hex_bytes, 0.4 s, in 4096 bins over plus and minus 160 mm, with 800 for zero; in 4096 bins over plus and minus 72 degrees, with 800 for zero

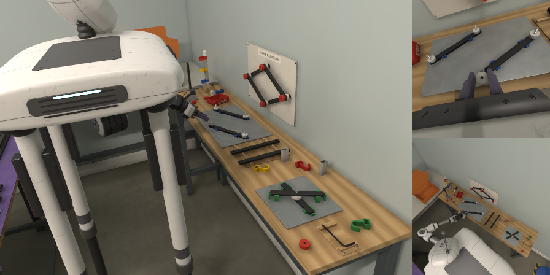R -63 658 1457, 73 63 26, 33 0 -94, 27. Base. Camera 723, -4 47 88, 100 9 0

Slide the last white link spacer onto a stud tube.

82D810838800800800FFF800800800
